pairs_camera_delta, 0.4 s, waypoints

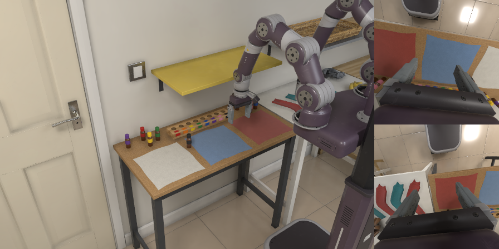R 574 -144 1669, 2 84 54, -81 33 -48, 91. L 248 -33 1626, 2 84 54, -86 29 -42, 91. Base. Camera 1027, -2 -84 -54

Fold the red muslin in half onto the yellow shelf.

R: position x=-7 y=+7 z=+13 rotation rx=+0.2 ry=-8.2 rz=-4.9 grip=-6 | L: position x=+13 y=+2 z=+9 rotation rx=+0.0 ry=+8.0 rz=+5.1 grip=-6 | base forward=+0 left=+0 turn_left=+0.0
